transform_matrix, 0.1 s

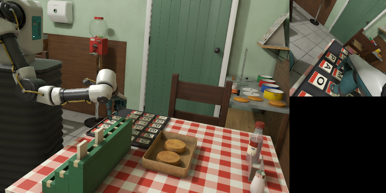R 497 -124 68, 2 5 -100, 22 97 5, 31, tips 15 15 125, 15 79 126, 7 44 74, -10 40 66, -22 39 59. Base. Camera 722 -1199 498, -8 95 -29, 99 10 7
matrix: -0.976 0.219 0.017 0.497 0.220 0.974 0.047 -0.124 -0.007 0.049 -0.999 0.068; gripper: 0.031; thumb: 0.015 0.015 0.125; index: 0.015 0.079 0.126; middle: 0.007 0.044 0.074; ring: -0.010 0.040 0.066; little: -0.022 0.039 0.059
base: 0.000 0.000 0.000

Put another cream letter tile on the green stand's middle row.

matrix: -0.970 0.230 -0.079 0.498 0.227 0.973 0.048 -0.090 0.088 0.028 -0.996 0.053; thumb: 0.015 0.014 0.125; ring: -0.010 0.041 0.065; little: -0.021 0.039 0.059
